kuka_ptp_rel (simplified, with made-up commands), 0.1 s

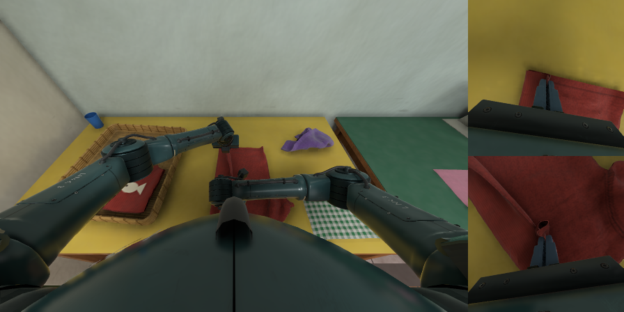R joints 52 11 -93 101 33 -97 117, 358 3 28, 31 -14 -94, -42 -91 -1, 2. L joints 64 5 -88 51 48 -57 57, 625 33 27, 43 -2 -90, -2 -100 2, 3. Torso joints 445. Base. Head 0 50. Camera 106 0 589, 64 0 -77, 0 -100 0

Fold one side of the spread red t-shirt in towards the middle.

R: PTP_REL {A1 0.00, A2 -0.10, A3 0.02, A4 -0.08, A5 0.01, A6 -0.03, A7 0.00}
R: GRIP(0.0)
L: PTP_REL {A1 -0.06, A2 0.29, A3 0.02, A4 0.24, A5 -0.03, A6 0.05, A7 -0.03}
L: GRIP(0.0)
